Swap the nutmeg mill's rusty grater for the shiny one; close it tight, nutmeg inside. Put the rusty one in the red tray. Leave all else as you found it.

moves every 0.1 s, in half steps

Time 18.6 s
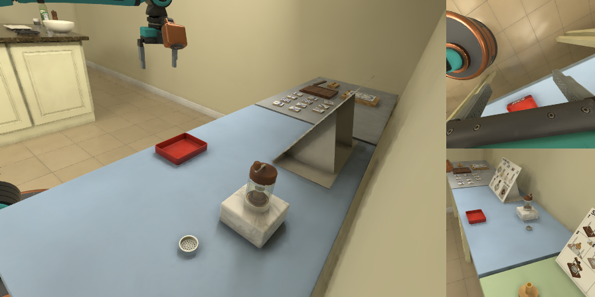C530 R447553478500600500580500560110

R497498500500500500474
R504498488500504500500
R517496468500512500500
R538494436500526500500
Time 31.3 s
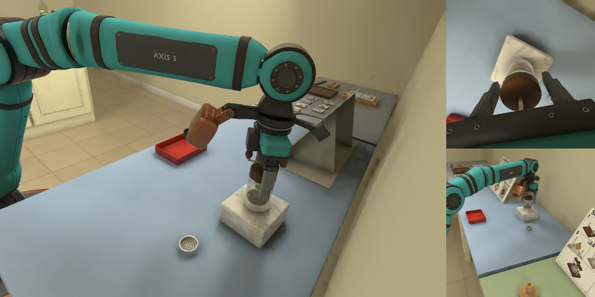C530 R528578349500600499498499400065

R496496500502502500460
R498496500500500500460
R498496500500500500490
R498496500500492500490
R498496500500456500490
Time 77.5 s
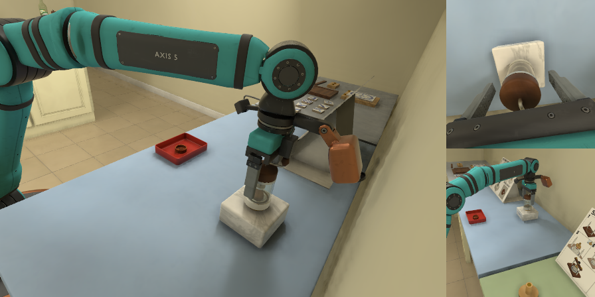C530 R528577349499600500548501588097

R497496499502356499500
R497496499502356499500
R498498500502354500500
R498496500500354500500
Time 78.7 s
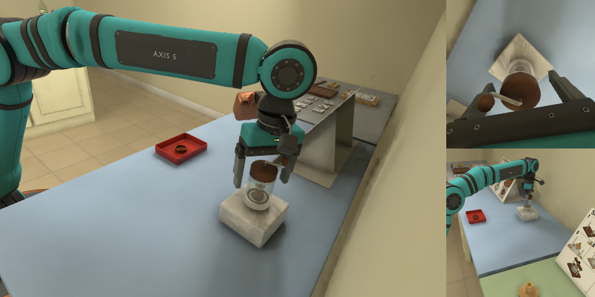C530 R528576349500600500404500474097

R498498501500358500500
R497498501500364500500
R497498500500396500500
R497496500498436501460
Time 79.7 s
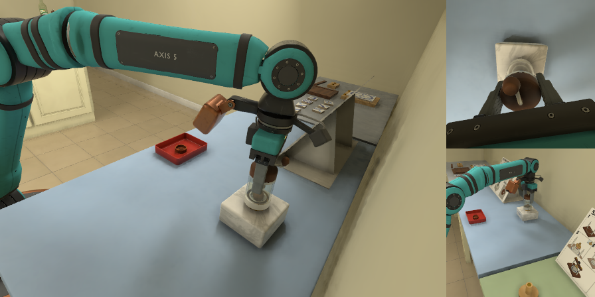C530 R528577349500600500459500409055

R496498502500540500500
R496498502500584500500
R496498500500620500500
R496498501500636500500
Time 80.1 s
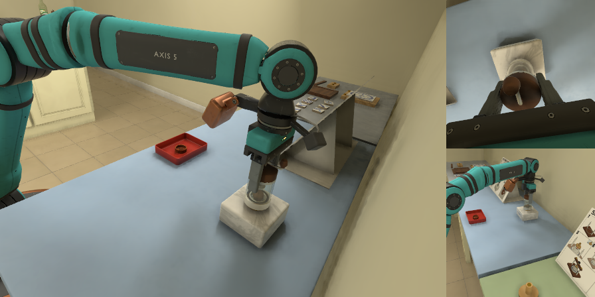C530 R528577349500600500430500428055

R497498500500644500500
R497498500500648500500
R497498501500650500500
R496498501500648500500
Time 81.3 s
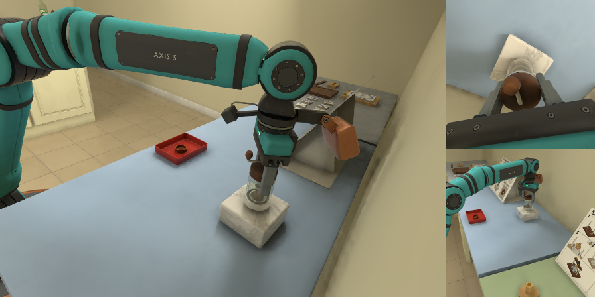C530 R528577349500600500507500600055

R496498500500644500500
R496498501500644500500
R496498502500644500500
R496498501500642500500
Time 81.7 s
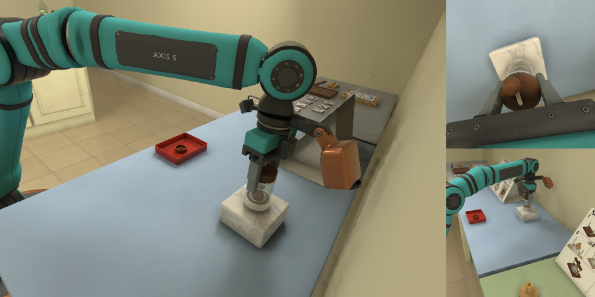C530 R528577349500600500569500572055

R497498500500642500500
R497498501500642500500
R497498501500644500500
R496498502500644500500
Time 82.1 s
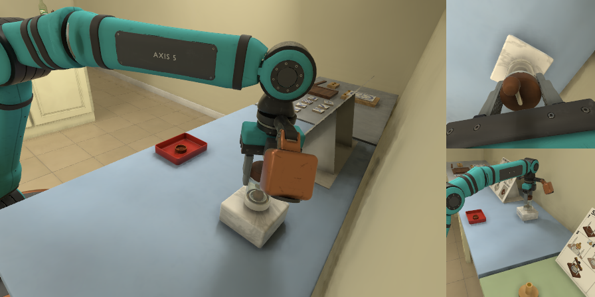C530 R528577349500600500600500491055

R496498500500644500500
R496498501500644500500
R496498502500644500500
R497498500500642500500
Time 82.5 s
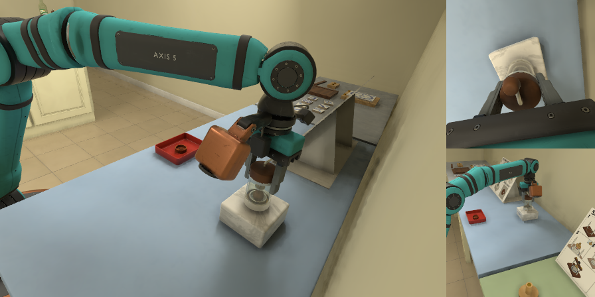C530 R528577349500600500570500429055

R497498500500638500500
R497498501500608500500
R498498501500570500517
hold
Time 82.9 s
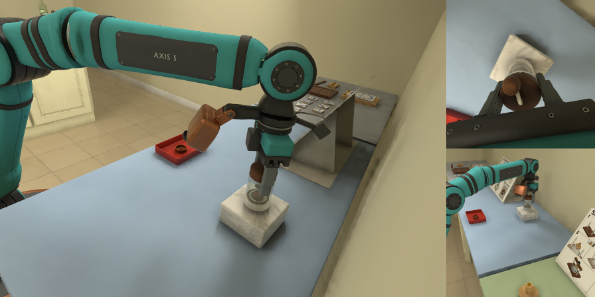C530 R528577349500600500503500400057

hold
hold
hold
hold
R496496500500454500525
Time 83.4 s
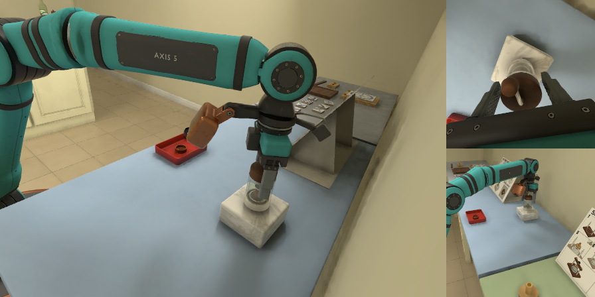C530 R528577349500600500498500400072

R496496500500408500500
R496496500500370500500
R496496499500358500500
R498496499500354500500
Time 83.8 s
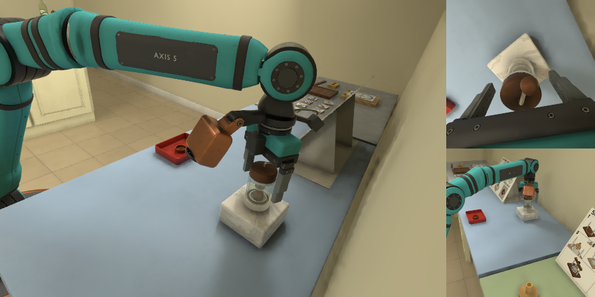C530 R528577349500600500553500415097

R497496501500352500500
R497496500500352500500
R497496502501352497500
R498496501501352497500
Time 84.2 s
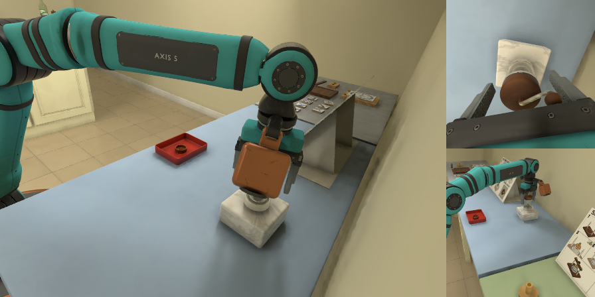C530 R528577349499600500598501481097

R496496501500352498500
R496498500500352498500
R496498499500352498500
R497496501501352498500
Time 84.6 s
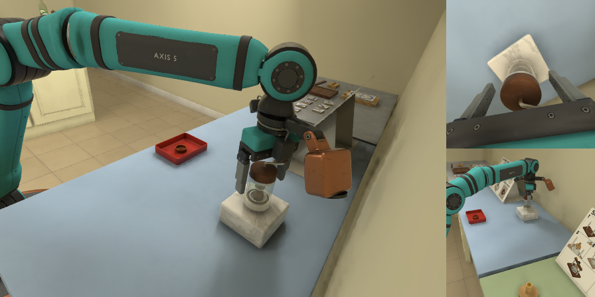C530 R528577349500600500580500559097

R497496500500352500500
R497496500500356500500
R497496499500366500500
R497496499501400497500
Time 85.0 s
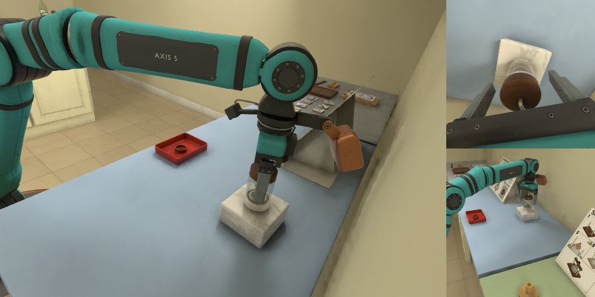C530 R528577349499600500513500599097

R498496500502440498460
R496496500500474498460
R496496502500492500460
R498496502500498500460
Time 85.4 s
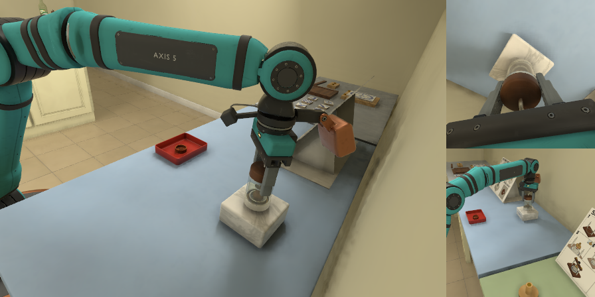C530 R528577349500600500486500599055

R498496500500500500490
R498496500500500500490
R498496500500508500490
R498498500500546500500
R498498500500590500500
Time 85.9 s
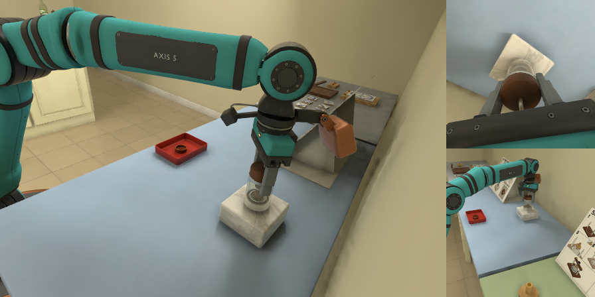C530 R528577349500600500492500600055

R498498500500626500500
R498498500500642500500
R498498500500646500500
R497498499500648500500
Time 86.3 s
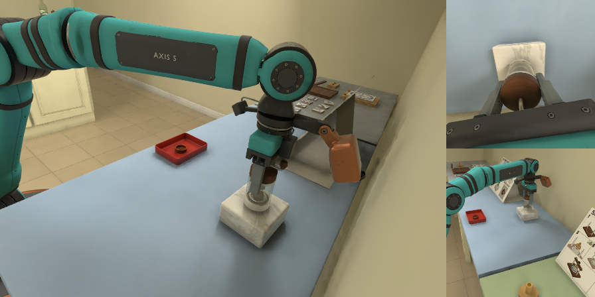C530 R528577349500600500560500580055

R497498500500648500500
R497498500500648500500
R497498501500648500500
R496498499500648500500
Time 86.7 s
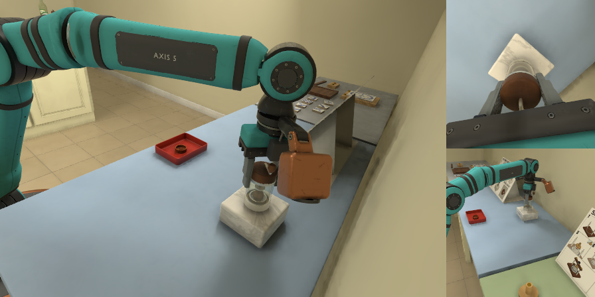C530 R528577349500600500598500520055

R496498500500648500500
R496498500500648500500
R496498499500648500500
R496498500500648500500
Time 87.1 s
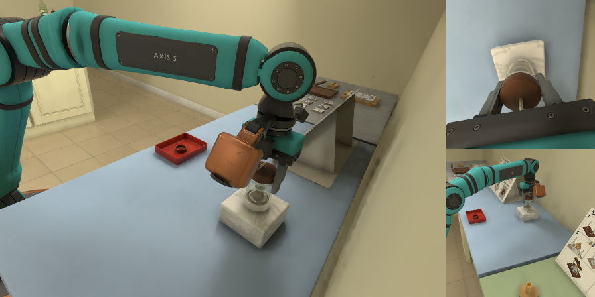C530 R528578349500600500575500434055

R496498498500646500500
R496498499500636500500
R496498500500600500500
R496498499500560500517
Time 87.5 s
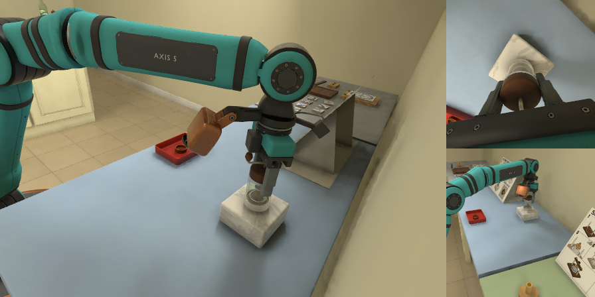C530 R528578349500600500509500400055

R496498500
hold
hold
hold
hold
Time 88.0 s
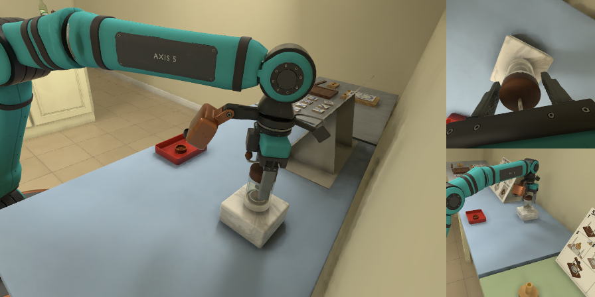C530 R528578349500600500498500400072

R496496500500456500525
R496496500500412500500
R498496500500374500500
R498496502500362500500
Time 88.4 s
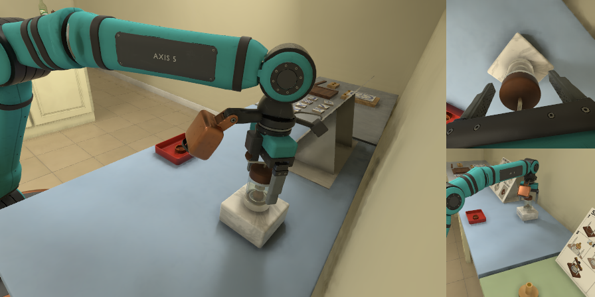C530 R528578349500600500534500406097

R497498501500358500500
R497498501498356499500
R497496500499356499500
R498496501499356498500
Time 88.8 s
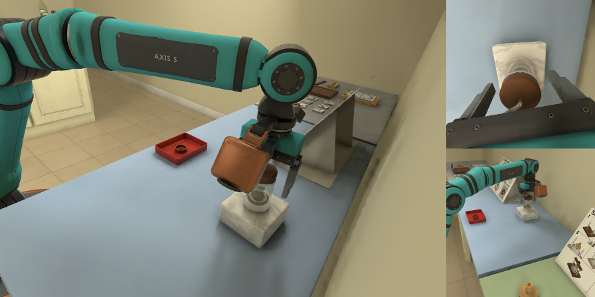C530 R528578349500600500591500458097

R496496502500356500500
R496496501500356500500
R496496500500356498500
R498496500500358498500
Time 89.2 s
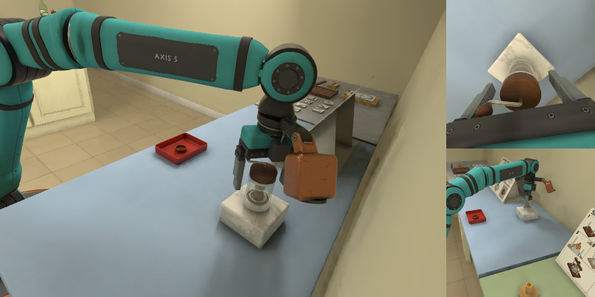C530 R528578349499600500593501536097

R497496501501358498500
R497498501501358498500
R497498500500356500500
R496496501500356500500
